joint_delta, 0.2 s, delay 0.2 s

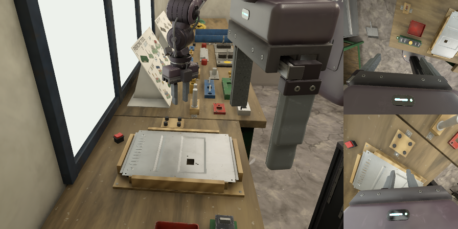R joints 117 56 -130 119 -68 4 -150, 409 -259 998, 0 0 -100, -88 -47 0, 31. L joints -2 138 19 117 -74 48 134, 389 322 1249, 0 0 -100, 0 -100 0, 110. Torso joints 819. Base. Camera 493 559 1391, -6 -87 -48, -100 7 -1

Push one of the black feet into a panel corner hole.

R340571553437534404533500 L499501500499500500499500 B500500500
